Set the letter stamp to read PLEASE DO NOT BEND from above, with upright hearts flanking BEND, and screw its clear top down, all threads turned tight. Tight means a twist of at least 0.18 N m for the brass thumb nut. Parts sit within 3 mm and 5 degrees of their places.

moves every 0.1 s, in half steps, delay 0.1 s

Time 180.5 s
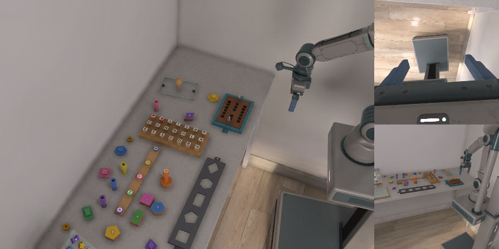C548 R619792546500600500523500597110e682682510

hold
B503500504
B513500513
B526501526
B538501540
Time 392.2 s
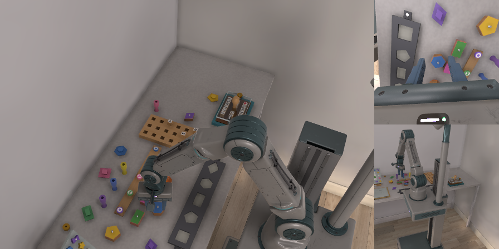C548 R484818429500600500400500501044e541696409

B538500499
B529500500
B520500500
B511500500
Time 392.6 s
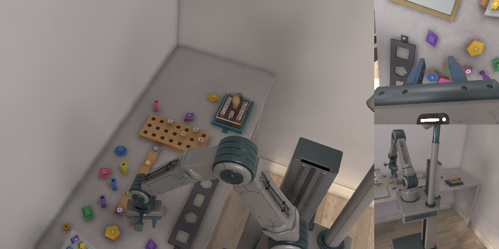C548 R477818415500600500400500501044e535696397

B504500497
B500500488
B499500473
R501500502 B500500458
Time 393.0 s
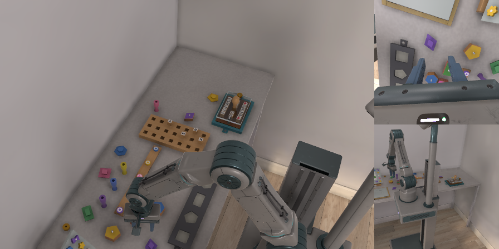C548 R477817418500600500400500505044e535696398

B500500446
R501500502 B500500437
B500500430
B500500425
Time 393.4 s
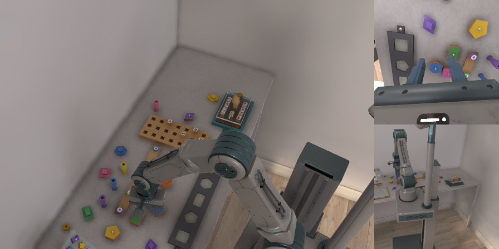C548 R482818437500600500402500522044e535696408

R498500501 B500500422
B500500422
B500500425
R502500499 B500500431
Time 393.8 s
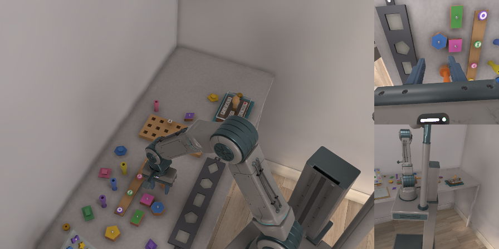C548 R492818458500600500409500541044e538696420

B500500439
B500500450
B500500462
R497498499 B500500476
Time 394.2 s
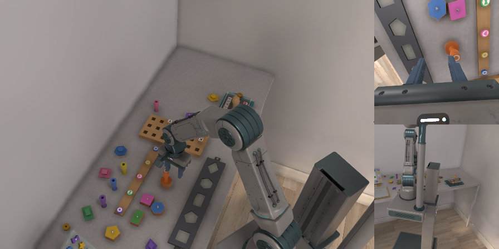C548 R503818474500600500417500556044e542696428

B500500489
R498500496
hold
R500500500
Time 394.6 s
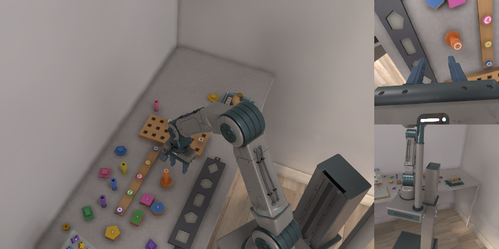C548 R505818476500600500419500558044e543696428

hold
hold
hold
R489500494500502500500
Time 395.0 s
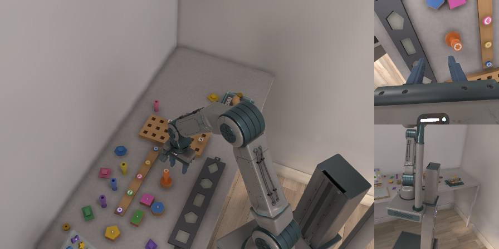C548 R505817476500600500419500558044e543696428

R476502488500506500500
R452502477500512500500
R432504467500518500500
R413504458500522500500
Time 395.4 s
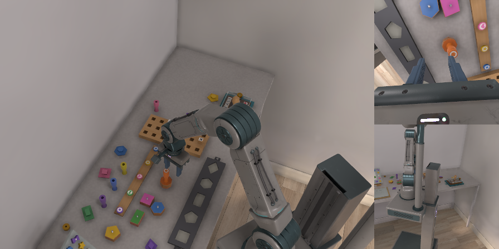C548 R496818472500600500424500565044e538697426

R405506453500524500500
R400506450500526500500
R398506451500526500500
R398504451501526502500
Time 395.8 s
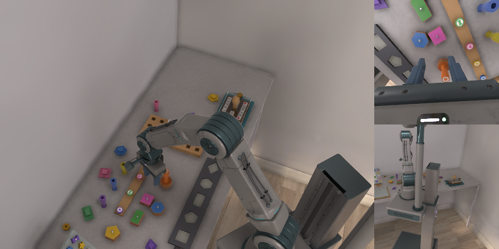C548 R475819462501600499437501578044e526702422

R400506450501526502500
R400506450500526500500
R400506450500526500500
R398506451501526502500
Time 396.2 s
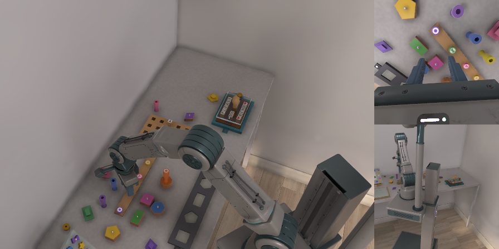C548 R454820452501600500453501588044e514710416

R400504450501526502500
R400506450500526500500
R398506451500526500500
R398506451501524502500
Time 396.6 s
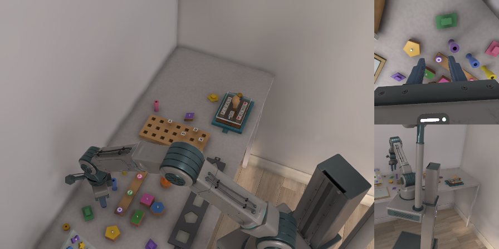C548 R432821441501600500471501596044e502721410

R400508450501524502500
R403520453501526502500
R412536458500526500500
R440556470500520500500
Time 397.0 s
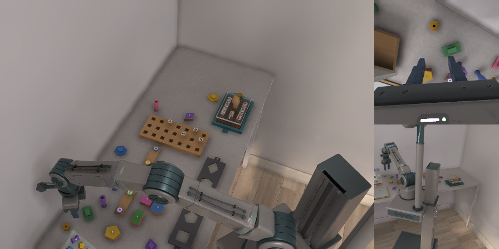C548 R412826431501600500489500599044e491739406

R470570484501514502500
R490558496
R496536500
R498516501
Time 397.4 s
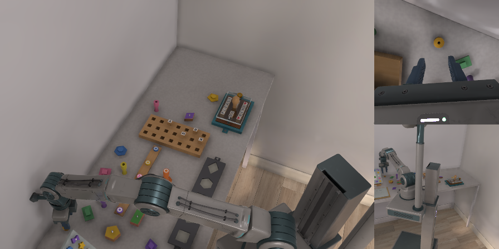C548 R408838429500600500495500600044e487749406

hold
hold
R500498500500502500500
hold
R500500500500500500500
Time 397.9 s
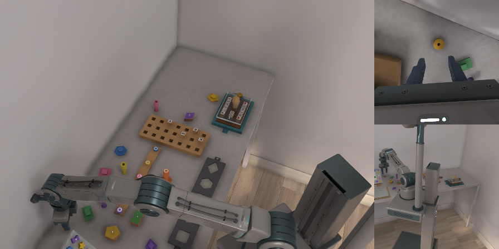C548 R408838429500600500496500600044e487750406

R500502500
R496508502
R493518503
R483534505
